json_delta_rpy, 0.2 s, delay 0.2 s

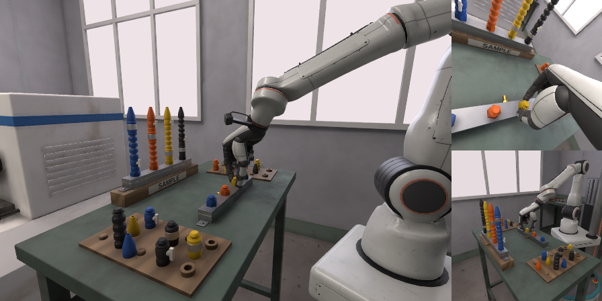R 478 131 874, 1 1 -100, 97 -26 0, 13, tips 23 41 176, 22 88 177, 9 63 99, -14 59 88, -31 58 80. Base. Camera -11 609 1108, 73 -65 -20, -66 -75 1

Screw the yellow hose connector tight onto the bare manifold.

{"arm": {"grip": 0.03, "thumb": {"thumb_x": -8.0, "thumb_y": 6.7, "thumb_z": 0.0}, "index": {"index_x": 8.6, "index_y": -6.6, "index_z": 0.1}}}
